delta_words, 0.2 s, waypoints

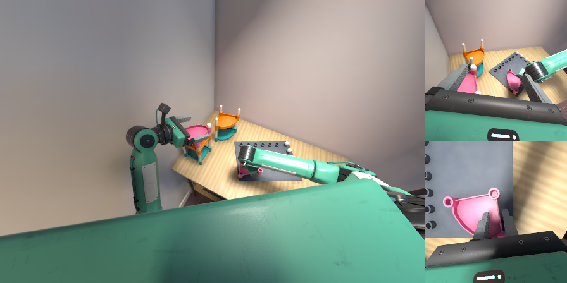R 234 755 324, 39 92 7, 15 1 -99, 26. L -65 436 362, 70 44 57, 63 0 -78, 110. Base. Camera 1651, 0 83 56, 100 0 0

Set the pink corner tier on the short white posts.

R right 1 down 13 tipleft 1 L right 0 tipaway 0 B500500500
